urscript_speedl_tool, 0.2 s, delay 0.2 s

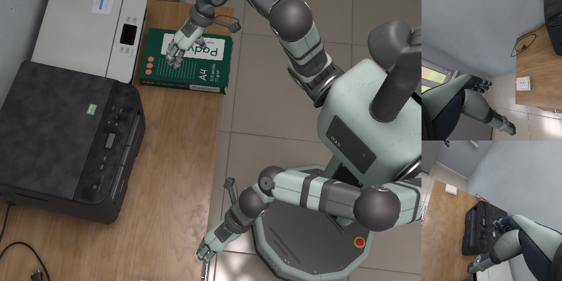R -47 1246 794, 0 100 0, -78 0 -62, 81, tips 14 -9 104, 18 89 104, 3 90 105, -11 90 102. L 24 1350 314, 0 100 0, 78 0 62, 81, tips 13 10 103, 18 -89 104, 3 -89 105, -11 -90 102. Camera 2501, 1 92 40, 100 -1 0

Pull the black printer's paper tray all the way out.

speedl(in_tool([0.000, 0.000, 0.000, 0.00, 0.00, 0.00]), a=5) # right
rq_move(117) # right
set_thumb([0.004, 0.129, -0.078]) # right
set_index([0.017, 0.032, -0.038]) # right
set_middle([0.002, 0.076, -0.067]) # right
set_ring([-0.023, 0.075, -0.063]) # right
speedl(in_tool([0.000, 0.000, 0.000, 0.00, 0.00, 0.00]), a=5) # left
rq_move(0) # left
set_thumb([0.000, 0.000, 0.000]) # left
set_index([0.000, 0.000, 0.000]) # left
set_middle([0.000, 0.000, 0.000]) # left
set_ring([0.000, 0.000, 0.000]) # left
